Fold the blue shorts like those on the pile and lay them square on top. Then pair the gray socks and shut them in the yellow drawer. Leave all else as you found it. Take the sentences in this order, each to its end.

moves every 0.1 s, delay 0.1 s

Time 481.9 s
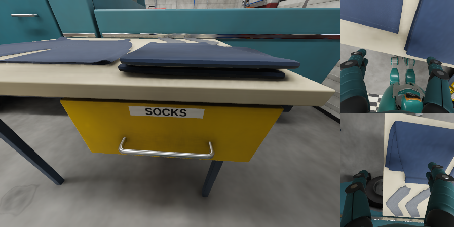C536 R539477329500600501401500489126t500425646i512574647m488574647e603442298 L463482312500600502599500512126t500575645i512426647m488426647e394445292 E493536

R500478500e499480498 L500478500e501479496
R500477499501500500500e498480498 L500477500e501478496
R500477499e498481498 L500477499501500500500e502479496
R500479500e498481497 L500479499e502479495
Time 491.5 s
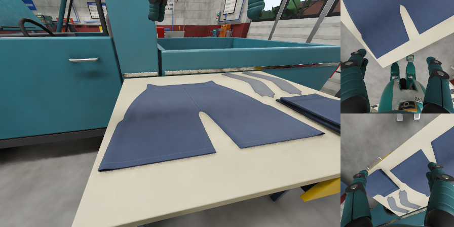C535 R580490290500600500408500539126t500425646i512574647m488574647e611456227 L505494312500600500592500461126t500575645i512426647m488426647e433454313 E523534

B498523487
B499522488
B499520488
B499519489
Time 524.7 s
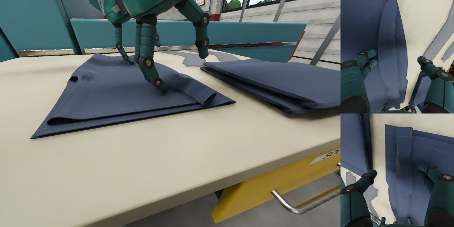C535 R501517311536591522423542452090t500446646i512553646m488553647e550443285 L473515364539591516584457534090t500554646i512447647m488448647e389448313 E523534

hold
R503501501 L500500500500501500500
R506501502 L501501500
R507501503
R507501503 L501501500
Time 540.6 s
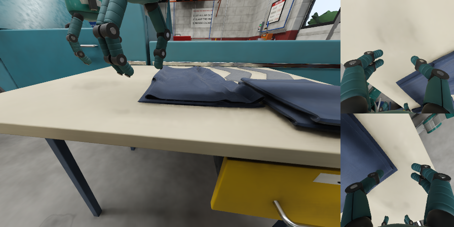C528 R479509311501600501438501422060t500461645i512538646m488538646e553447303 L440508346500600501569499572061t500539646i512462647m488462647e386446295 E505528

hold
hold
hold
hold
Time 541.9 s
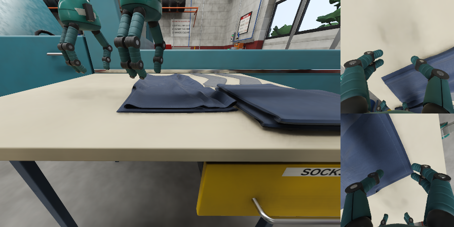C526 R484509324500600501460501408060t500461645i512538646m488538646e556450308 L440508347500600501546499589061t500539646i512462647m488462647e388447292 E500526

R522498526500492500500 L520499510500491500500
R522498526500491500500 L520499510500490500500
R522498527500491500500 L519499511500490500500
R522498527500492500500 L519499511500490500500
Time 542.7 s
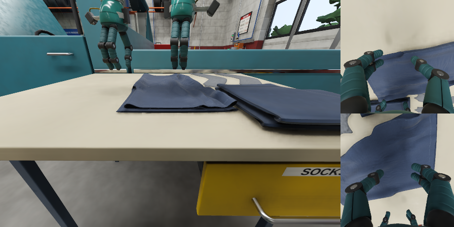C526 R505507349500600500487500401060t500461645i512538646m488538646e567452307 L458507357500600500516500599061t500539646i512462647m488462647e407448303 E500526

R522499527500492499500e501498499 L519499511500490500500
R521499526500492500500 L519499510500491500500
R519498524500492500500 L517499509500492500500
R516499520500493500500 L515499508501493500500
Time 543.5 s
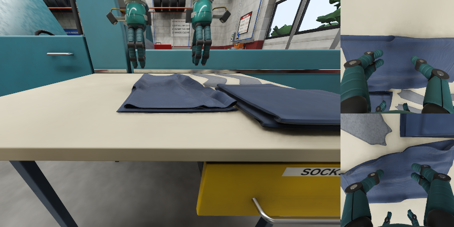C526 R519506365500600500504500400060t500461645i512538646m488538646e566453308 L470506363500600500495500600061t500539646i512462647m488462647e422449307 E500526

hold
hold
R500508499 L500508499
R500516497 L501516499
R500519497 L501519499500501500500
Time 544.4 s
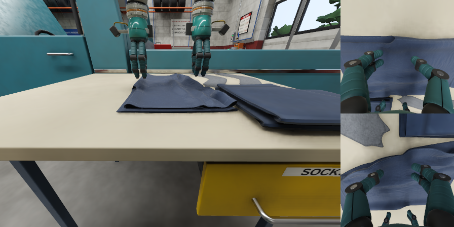C526 R519516364500600500504500400060t500461645i512538646m488538646e569458308 L471516363500600500496500600061t500539646i512462647m488462647e421453307 E500526

R500513499 L500513500
R500513499 L500512500
R500512500 L500511499
R500511500 L500510499
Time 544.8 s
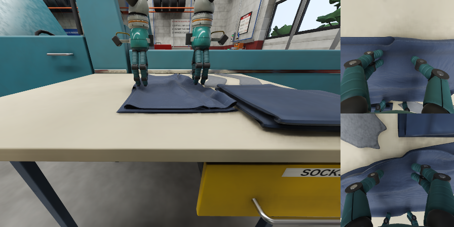C526 R519522363500600500503500400060t500461645i512538646m488538646e569461308 L471521363500600500497500600061t500539646i512462647m488462647e421456308 E500526

R500510500 L500509500
R500509500 L500509501
R500508500 L500508500
hold
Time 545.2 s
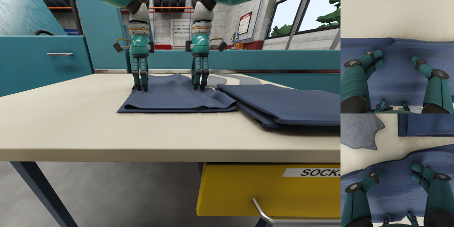C526 R519526363500600500503500400060t500461645i512538646m488538646e569463308 L471525363500600500497500600061t500539646i512462647m488462647e421458308 E500526

R499502500 L499503500
hold
L500503500
Rt500504500i500496500m500496500 Lt500496500i500504500m500504500
R500502500t500505500i500495500m500495500 Lt500495500i500505500m500505500
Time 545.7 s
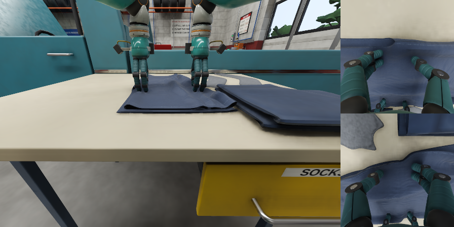C526 R519527363500600500503500400060t500461645i512538646m488538646e569464308 L471526363500600500497500600060t500539646i512462646m488462646e421458308 E500526

R500503501 Lt500495500
Rt500505500i500495500m500495500 Lt500495500i500505500m500505500
Rt500505500 Lt500495500i500505500m500505500
Rt500505500i500495500m500496500 Lt500495500i500505500
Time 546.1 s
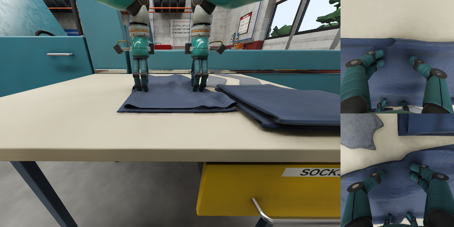C526 R519527363500600500503500400049t500467645i512533646m488534646e569464308 L471526363500600500497500600051t500534646i512466646m488466646e421458308 E500526

Rt500505500m500496500 Lt500495499i500505500m500505500
Rt500505500i500496500m500496500 Lt500494499i500505500
Rt500505500i500496500m500496500 Lt500495500i500505500m500505500
Rt500505500i500496501m500496501 Lt500495500i500505500
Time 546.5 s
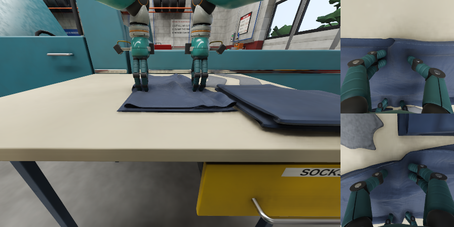C526 R519527363500600500503500400042t500472646i512530646m488531646e569464308 L471526363500600500497500600042t500529645i512470646m488470646e421458308 E500526

Rt500505500i500496501m500496501 Lt500495500i500505500m500504500
Rt500505500i500495500m500496500 Lt500495500i500505500m500504500
Rt500505500i500495500m500495500 Lt500495500i500505500m500504500
Rt500506500i500494500m500495500 Lt500495500m500504500
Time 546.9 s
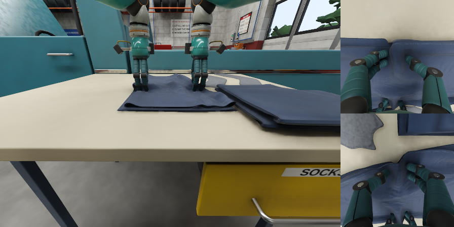C526 R519527363500600500503500400033t500477646i512527647m488528647e569464308 L471526363500600500497500600035t500525646i512474646m488473646e421458308 E500526

Rt500506500m500495500 Lt500494499i500505500m500504500
Rt500506500i500495500m500495500 Lm500504500
Rt500506500i500494500m500495500 Lt500495499i500505500m500504500
Rt500506500m500495500 Lt500495500m500504500
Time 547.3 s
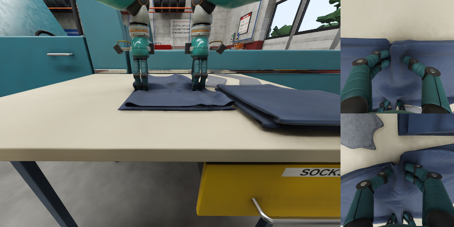C526 R519527363500600500503500400023t500483646i512522647m488523647e569464308 L471526363500600500497500600027t500521645i512477646m488477646e421458308 E500526

Rt500507499i500494500m500495500 Li500505500m500504500
Rt500507499i500494500m500495500 Lt500496500m500504500
Rt500507499i500494500m500495500 Lt500495500i500505500m500504500
Rt500502499i500493499m500494499 Lt500495500i500505500m500504500
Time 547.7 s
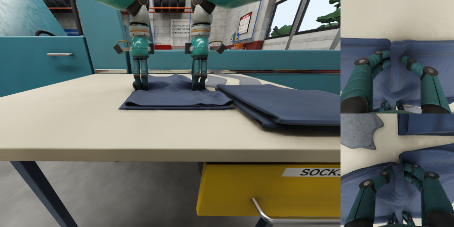C526 R519527363500600500503500400015t500487646i512519647m488520647e569464308 L471526363500600500497500600019t500517646i512481646m488480646e421458308 E500526

Ri500498499m500494499 Lt500495500m500504500
Rm500494499 Lt500494500i500505500m500504501
Lt500494500i500505500m500504501
Rm500494500 Lt500494499i500505500m500505500
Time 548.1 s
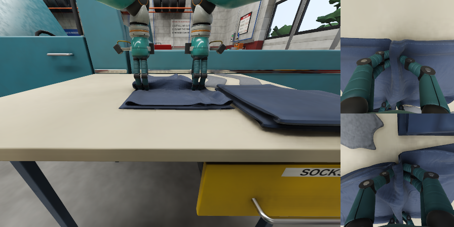C526 R519527363500600500503500400015t500486646i512518647m488518647e569464308 L471525363500600501497499600012t500513646i512484647m488484647e421458308 E500526

Rt500507497i500495498m500495498 Lt500499499i500506500m500506500
Rt500519491i500486495m500486494 Li500507500m500506500
Rt500529484i500477491m500478490 Li500507499m500506499
Rt500528483i500478490m500477490 Li500503499m500507499
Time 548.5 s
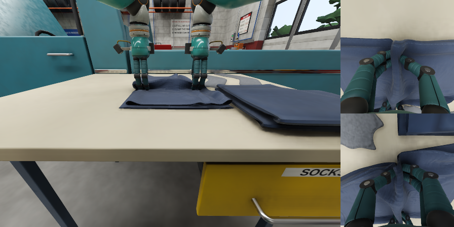C526 R519527363500600500503500400004t500493643i512514645m488514645e569464308 L471525363500600500497500600010t500514646i512488648m488488647e421458308 E500526

Ri500479491 Lm500507499
hold
Lt500492497i500507498m500506498
Lt500480491i500516494m500515493
Lt500470483i500524489m500523488
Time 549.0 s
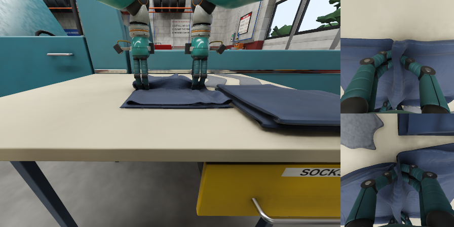C526 R519527363500600500503500400003t500493643i512513645m488513645e569464308 L471525363500600500497500600006t500513646i512490647m488491647e421458308 E500526

Lt500468481i500524487m500524487
hold
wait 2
R501500500 L499501500
R501497500e501494500 L499498500
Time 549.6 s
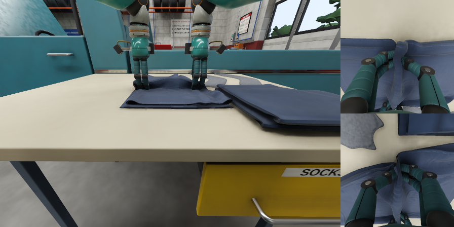C526 R519527363500600500503500400003t500493643i512513645m488513645e569464308 L471526363500600501497499600003t500512645i512492646m488492646e421458308 E500526

R500494500 L499495500
R500491500500501500500 L499492500
R500490500 L500490500499501500500
R500489500 L500490500
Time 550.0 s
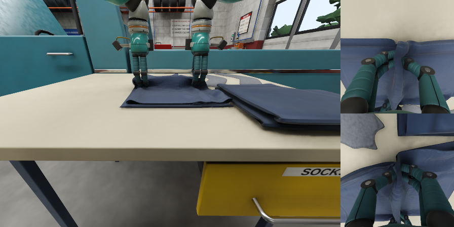C526 R519524363500600500502500400002t500493643i512513645m488512645e569461308 L470522363500600500498500600003t500512645i512492646m488492646e421456308 E500526

R499487499501500500500 L499488500501500500500
R499484499503500500500 L499485500503500500500
R499482498503501500500 L499483499504500500500
R499481498503501500500 L499481498503500500500
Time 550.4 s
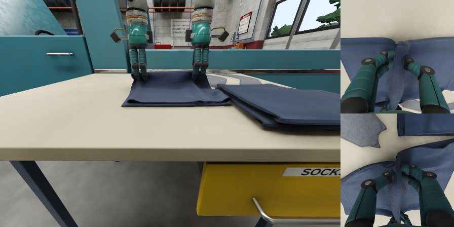C526 R519517363500600503502503400002t500493643i512513645m488512645e570457307 L470516363500600503498497600003t500512645i512492646m488492646e419453307 E500526

R499479498503500500500 L498478499503501500500
R499477498503500500500 L499477498503501500500
R499477497503501500500 L499477498503500500500
R499477497503501500500e503485497 L499477498503500500500
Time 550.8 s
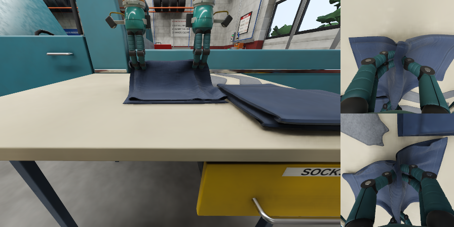C526 R518508362500600507502507400002t500493643i512513645m488512645e572454307 L470507362500600507499493600003t500512645i512492646m488492646e417449306 E500526

R500479497503500500500 L499478498503501500500
R499479497503500500500 L499479498503501500500
R499481497504501500500 L499481498504500500500
R500481498505501500500 L500481498505500500500
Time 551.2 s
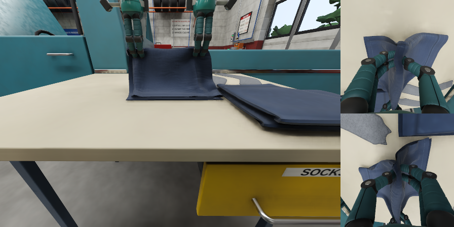C526 R518499361500599512501512401002t500493643i512513645m488512645e573448305 L469498361500599512500488599003t500512645i512492646m488492646e415444304 E500526

R500482497505500500500 L500481498505500500500
R500482496505500500500 L500482497505501500500i500522489e495486494
R500483496505501500500t500525484 L500483496505501500500
R500483496505501500500 L500483497505500500500
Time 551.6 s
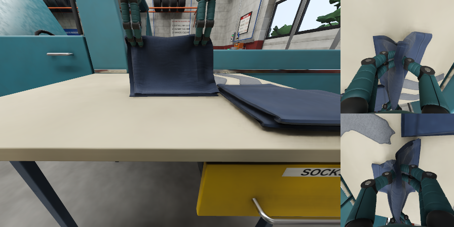C526 R518490360501598521500521402002t500493643i512513645m488512645e577443303 L469489360500598521500479598003t500512645i512492645m488492646e411437301 E500526

R500483497505500500500 L500483497504500500500
R500483497505500500500 L500483496505501500500
R500485496504500500500e505488494 L500484496505501500500
R500486496504500500500e505491495 L500485497505500500500
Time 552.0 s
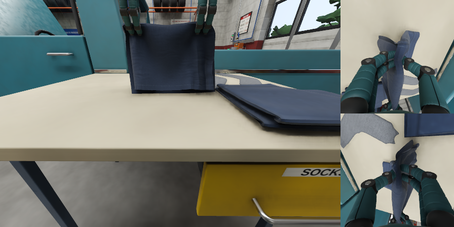C526 R518484358501596527499527404002t500493643i512513645m488512645e578441302 L469483359500596527501473596003t500512645i512492645m488492646e410435299 E500526

R500491497503500500500e503495497 L500490498
R500497499
hold
hold
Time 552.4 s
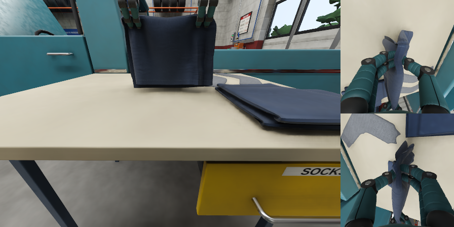C526 R518481358501595531499531405002t500493643i512513645m488512645e579438300 L469479358500595530501469595003t500512645i512492645m488492646e409432298 E500526

hold
hold
hold
hold
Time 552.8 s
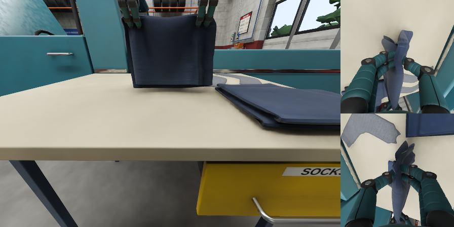C526 R518481358501595531500531405002t500493643i512513645m488512645e579438300 L469479358500595530501470595003t500512645i512492645m488492646e409432298 E500526

hold
hold
R500497500 L500497499
R500490500501500500500e500504502 L500490499501500500500e500498501
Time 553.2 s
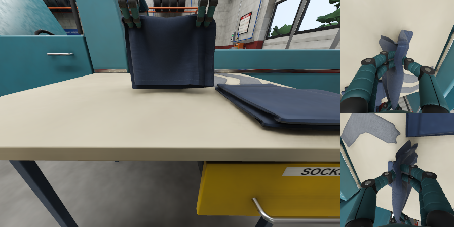C526 R518480358501595531500531405002t500493643i512513645m488512645e579438300 L469479358500595530501470595003t500512645i512492645m488492646e409432298 E500526

R500481499e499502503 L500481499e500493501
R500474499e497493500 L500475500501500500500e502486499
R500470499501501500500e495489499 L500471499501500500500e503483498
R500472499e495486497 L500472498e503482496
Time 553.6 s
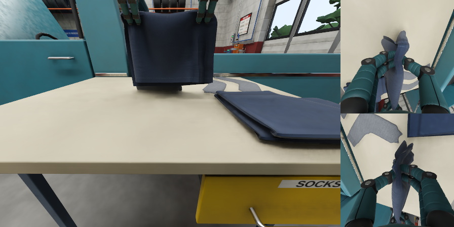C526 R518478356501595532499532405002t500493643i512513645m488512645e578444300 L469477357500595532501468595003t500512645i512492645m488492646e409436296 E500526

R500475499501500500500e496483495 L500475499501500500500e503480495
R501477499e496483494 L500478499e504480494
R500477500e495481492 L500477500e505478493
R500478500501500500500e494480491 L500477499e506478491
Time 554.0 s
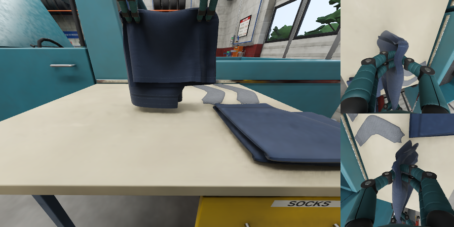C526 R518478354501594533499533406002t500493643i512513645m488512645e576449297 L469477355500594533501467594003t500512645i512492645m488492646e410439293 E500526

R499478499e493481490 L500478499501500500500e507478490
R499481499e491483489 L500482500e508480489
R500488501499500500500e489486488 L500488501499500500500e511484489
R500495502498500500500e487490487 L500494502e513488488
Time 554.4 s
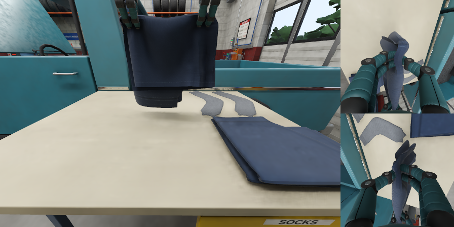C526 R518483353501594533499533406002t500493643i512513645m488512645e571453290 L469482354500594533501467594003t500512645i512492645m488492646e415443286 E500526

R500505503498500500500e489501492 L500505502498500500500e510499494
R500508502499500500500e495507498 L500508502
R501508501499500500500
L500496501
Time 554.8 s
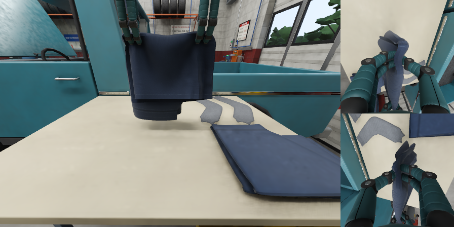C526 R518491354501595530499530405002t500493643i512513645m488512645e568460287 L469490354500595530501470595003t500512645i512492645m488492646e418448285 E500526

hold
R499496498
hold
hold
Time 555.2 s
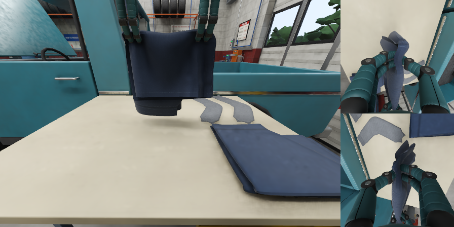C526 R518490354501595531499531405002t500493643i512513645m488512645e568459288 L469489354500595531501469595003t500512645i512492645m488492646e418447285 E500526

hold
hold
hold
hold
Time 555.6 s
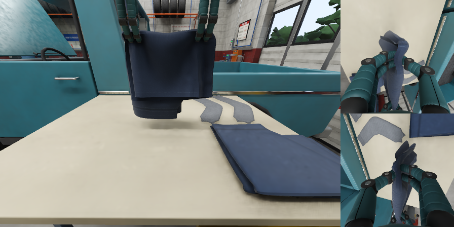C526 R518490354501595531499531405002t500493643i512513645m488512645e568459288 L469489354500595531501469595003t500512645i512492645m488492646e418447285 E500526

hold
hold
hold
hold
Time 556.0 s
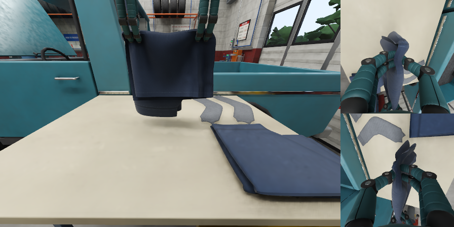C526 R518490354501595531499531405002t500493643i512513645m488512645e568459287 L469489354500595531501469595003t500512645i512492645m488492646e418447285 E500526

hold
hold
hold
hold
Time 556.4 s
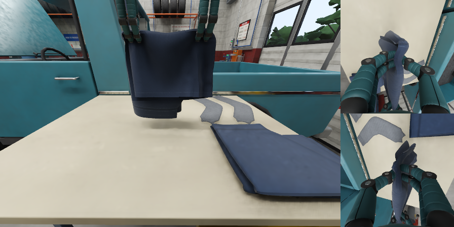C526 R518490354501595531499531405002t500493643i512513645m488512645e568459287 L469489354500595531501469595003t500512645i512492645m488492646e418447285 E500526

hold
hold
hold
hold
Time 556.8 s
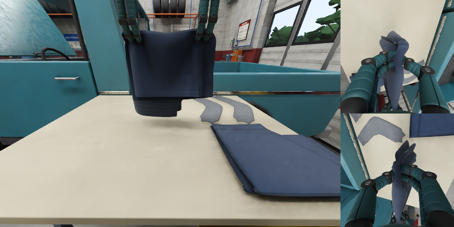C526 R518490354501595531499531405002t500493643i512513645m488512645e568459287 L469488354500595531501469595003t500512645i512492645m488492646e418447285 E500526

hold
hold
hold
hold
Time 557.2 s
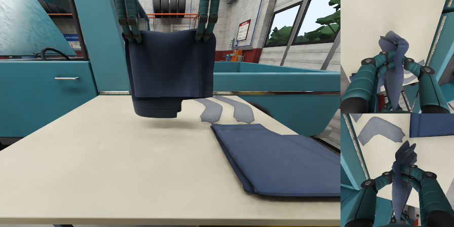C526 R518490354501595531499531405002t500493643i512513645m488512645e568459287 L469488354500595531501469595003t500512645i512492645m488492646e418447285 E500526

hold
hold
hold
hold
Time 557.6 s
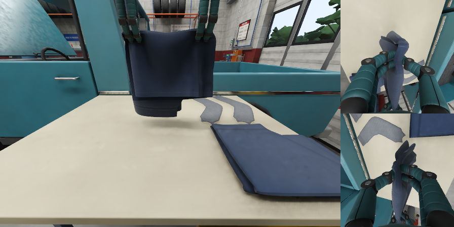C526 R518490354501595531499531405002t500493643i512513645m488512645e568459287 L469488354500595531501469595003t500512645i512492645m488492646e418447285 E500526

hold
hold
hold
hold
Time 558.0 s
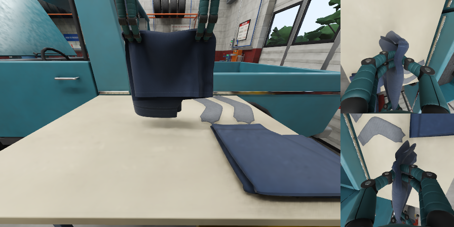C526 R518490354501595531499531405002t500493643i512513645m488512645e568459287 L469488354500595531501469595003t500512645i512492645m488492646e418447285 E500526

hold
hold
hold
hold
